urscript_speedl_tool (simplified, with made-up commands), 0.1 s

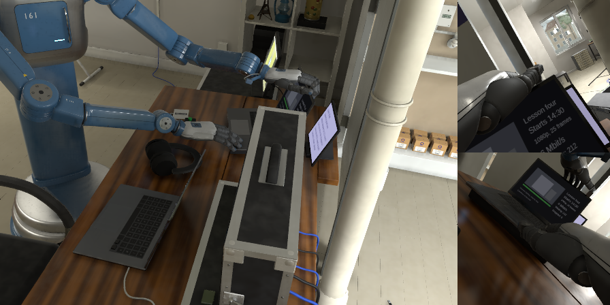R -5 1074 1510, 37 93 10, 89 -38 25, 36, tips 97 124 123, 45 173 162, 9 190 169, -28 176 163, -62 148 141. L 351 873 1580, 55 80 -25, -80 58 12, 0, tips 92 -136 113, 32 -118 150, 7 -119 158, -19 -112 150, -46 -100 130. Camera 1075, 3 58 81, 100 -6 0

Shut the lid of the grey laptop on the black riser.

right: speedl(in_tool([0.002, 0.002, 0.001, 0.00, 0.00, 0.00]), a=5)
right: rq_move(217)
right: set_thumb([0.000, 0.000, 0.000])
right: set_index([0.000, 0.000, 0.000])
right: set_middle([0.000, -0.010, -0.004])
right: set_ring([0.000, 0.000, 0.000])
right: set_little([0.000, 0.000, 0.000])
left: speedl(in_tool([0.057, 0.159, -0.137, -0.08, 0.09, 0.13]), a=5)
left: rq_move(255)
left: set_thumb([0.000, 0.000, 0.000])
left: set_index([0.000, 0.000, 0.000])
left: set_middle([0.000, 0.000, 0.000])
left: set_ring([0.000, 0.000, 0.000])
left: set_little([0.000, 0.000, 0.000])
